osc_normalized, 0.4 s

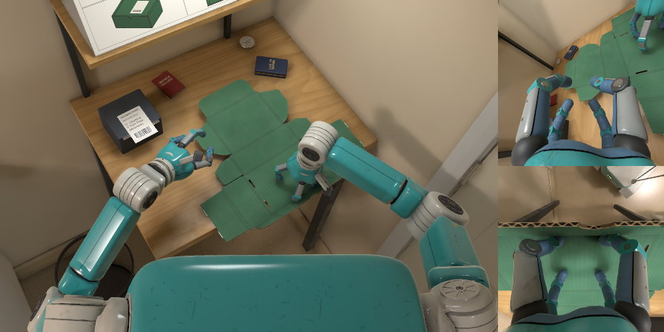R 473 -118 875, 10 6 -99, 19 98 8, 70, tips 0 -42 123, 43 0 123, 0 42 123, -42 0 123. L 491 122 1010, 73 -56 -39, -57 -82 8, 40, tips 0 27 123, 27 0 123, 0 -27 123, -27 0 123. Base. Camera -149 93 2031, 50 -7 -87, -3 -100 6

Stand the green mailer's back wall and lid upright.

[-0.011, -0.009, -0.002, 0.147, -0.247, 0.003, -0.13, 0.000, 0.000, 0.000, -0.006, 0.000, -0.004, 0.000, 0.000, 0.000, 0.000, 0.000, 0.000, -0.002, 0.000, 0.001, 0.000, 0.000, 0.000, 0.37, 0.000, 0.000, 0.000, 0.000, 0.000, 0.000, 0.000, 0.000, 0.000, 0.000, 0.000, 0.000, 0.000, 0.000, 0.000]
